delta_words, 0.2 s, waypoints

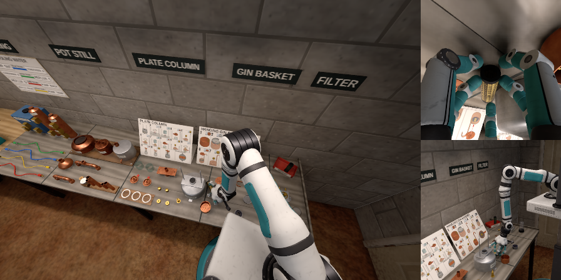R 32 1024 352, -24 93 29, -89 -33 33, 63, tips 0 -31 147, 29 -9 147, 12 17 148, -39 54 146, -21 -6 148. Base. Camera 1812, 0 79 62, 100 0 0

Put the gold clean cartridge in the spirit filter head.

R right 22 near 18 close 1t500500500i500500500m499499499r500499500l502501499 B500500500
